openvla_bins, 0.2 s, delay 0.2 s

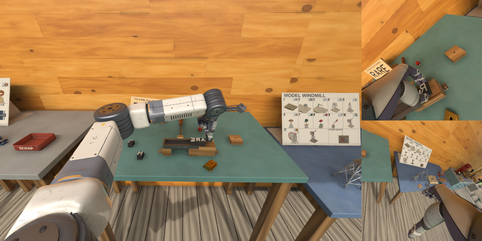R 475 69 190, 0 88 47, 67 -35 65, 96, tips 15 -12 123, 21 106 124, 4 106 125, -13 107 122, -28 104 102. L 128 65 691, 0 89 46, -2 46 -89, 23, tips 15 -26 124, 24 -63 126, 7 -64 125, -10 -42 56, -22 -42 51. Head 42 28. Camera 482, 0 -88 -47

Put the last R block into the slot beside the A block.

128 128 128 128 128 128 255 128 128 128 128 128 128 128 128 128 128 128 128 128 128 128 128 128 128 128 128 128 21 128 128 128 128 128 128 128 128 128 128 128 128 128 128 128 128 128
